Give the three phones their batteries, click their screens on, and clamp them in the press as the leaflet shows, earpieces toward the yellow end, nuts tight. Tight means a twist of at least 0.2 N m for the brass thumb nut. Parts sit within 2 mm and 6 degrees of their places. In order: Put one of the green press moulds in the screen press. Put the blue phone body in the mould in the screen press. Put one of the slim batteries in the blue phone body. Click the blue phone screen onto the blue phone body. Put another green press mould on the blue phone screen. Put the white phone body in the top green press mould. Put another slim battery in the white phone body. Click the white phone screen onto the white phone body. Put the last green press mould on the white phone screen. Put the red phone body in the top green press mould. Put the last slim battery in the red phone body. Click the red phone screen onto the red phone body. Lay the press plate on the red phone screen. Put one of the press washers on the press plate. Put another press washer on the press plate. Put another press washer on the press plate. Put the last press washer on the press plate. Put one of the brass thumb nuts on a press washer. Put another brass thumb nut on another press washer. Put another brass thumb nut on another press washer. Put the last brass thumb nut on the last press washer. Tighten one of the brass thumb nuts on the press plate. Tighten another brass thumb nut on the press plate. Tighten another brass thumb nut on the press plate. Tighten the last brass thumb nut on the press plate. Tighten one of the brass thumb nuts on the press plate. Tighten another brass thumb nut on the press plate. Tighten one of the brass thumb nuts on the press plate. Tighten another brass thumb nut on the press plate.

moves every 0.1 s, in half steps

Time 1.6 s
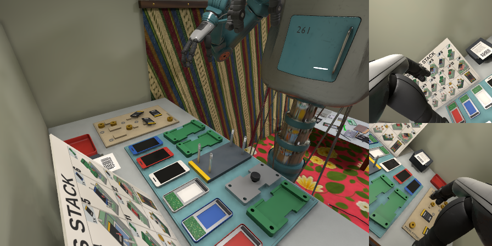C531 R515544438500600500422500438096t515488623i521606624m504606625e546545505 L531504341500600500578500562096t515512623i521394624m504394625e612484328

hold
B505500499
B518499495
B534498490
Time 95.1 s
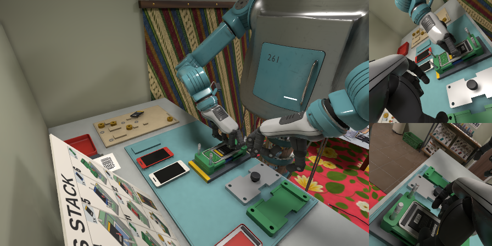C531 R535593372515599507558497419025t516519607i517574608m506544572e506555457 L549571329500600500582500442040t516491616i515415617m506457574e631552307

R500496500
R500484500
R500468500m500500501
R500450500
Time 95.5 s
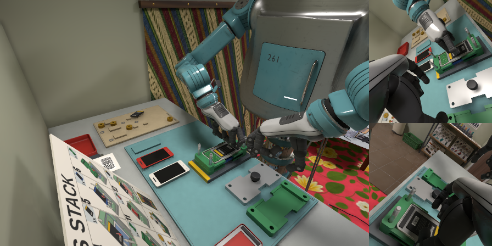C531 R535589371515599507558497419025t516519607i517574608m506543574e505554456 L549571329500600500582500442040t516491616i515415617m506457574e631552307

R499438499
R500442500
R500456500
R500478500
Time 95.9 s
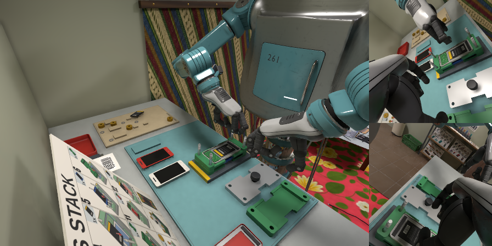C531 R535578371515599507558497419025t516519607i517574608m506543574e502550454 L549571329500600500582500442040t516491616i515415617m506457574e631552307

R501492499
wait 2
Ri500501500
Rt501498504i499504505m500500504
Rt503491512i500513514m499503520
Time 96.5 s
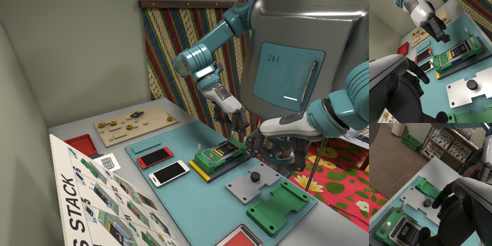C531 R535577371515599507558497419026t516518608i516576609m506543575e502550454 L549571329500600500582500442040t516491616i515415617m506457574e631552307

Rt501480516i502524516m498525542
Rt497474512i503525510m498549544
Rt498479505i505515502m499557528
Rm500540509
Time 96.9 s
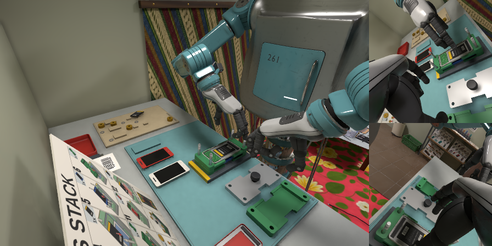C531 R535577371515599507558497419088t515492624i519604624m504587625e502550454 L549571329500600500582500442040t516491616i515415617m506457574e631552307

Rt500496499i502502500m500520501
hold
hold
R477496493t499502500i500493501m500498499
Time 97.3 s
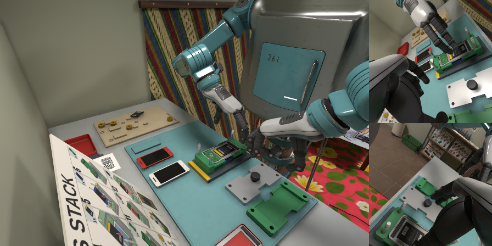C531 R535577371515599507558497419096t516488623i521606624m504606626e502550454 L549571329500600500582500442040t516491616i515415617m506457574e631552307

R453492484499500504500t499508501i500488501m500492499
R424494471497500506500t500513501i500488501m500489500
R402498462496500507500t500514501i500488500m500488500
R386500459495502509500t500512500i500489500m500488500
